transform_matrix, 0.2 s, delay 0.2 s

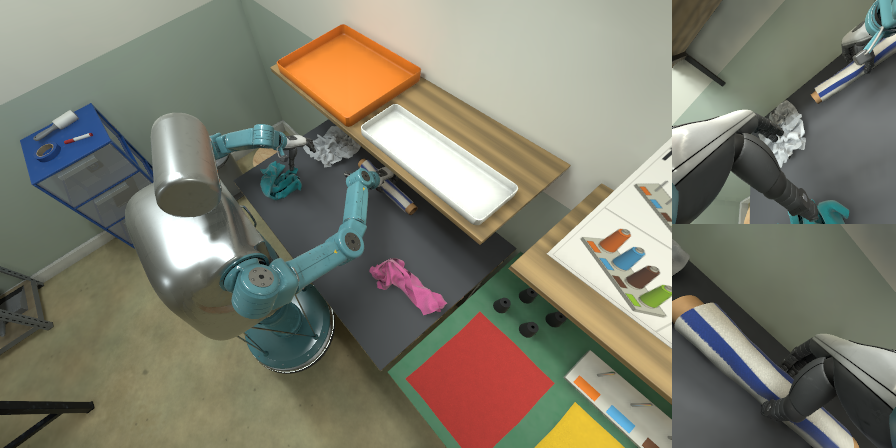R 666 -3 33, 21 1 -98, 98 0 21, 43, tips 16 14 125, 21 72 126, 4 72 126. L 447 244 153, 0 0 -100, -99 -17 0, 96, tips 15 12 123, 21 -106 124, 4 -107 125. Base. Camera 151 -579 1073, 21 47 -86, 79 -59 -13
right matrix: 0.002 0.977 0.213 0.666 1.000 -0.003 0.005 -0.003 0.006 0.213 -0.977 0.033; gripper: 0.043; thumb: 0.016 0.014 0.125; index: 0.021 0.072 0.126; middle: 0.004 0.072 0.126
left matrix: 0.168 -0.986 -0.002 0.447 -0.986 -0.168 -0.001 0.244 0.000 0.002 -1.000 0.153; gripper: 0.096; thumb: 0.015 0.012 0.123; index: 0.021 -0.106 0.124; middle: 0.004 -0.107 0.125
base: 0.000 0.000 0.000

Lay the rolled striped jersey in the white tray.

right matrix: 0.003 0.980 0.201 0.664 1.000 -0.004 0.003 -0.004 0.003 0.201 -0.980 0.040; gripper: 0.028; thumb: 0.017 0.037 0.121; index: 0.021 0.058 0.122; middle: 0.004 0.063 0.123
left middle: 0.004 -0.106 0.126
